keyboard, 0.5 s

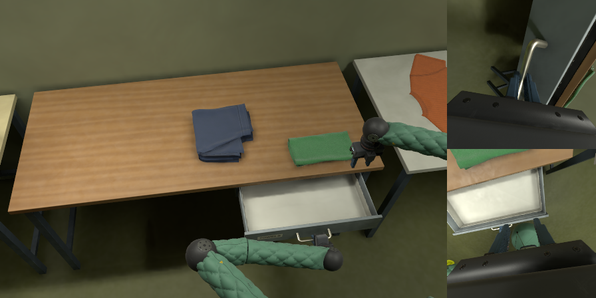R 518 1295 900, 0 100 0, 99 0 14, 50. L 365 1614 726, -10 70 71, -10 -71 69, 12. Base. Camera 1656, -1 80 60, 100 2 0

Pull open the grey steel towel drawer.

L> d1 s12 x12
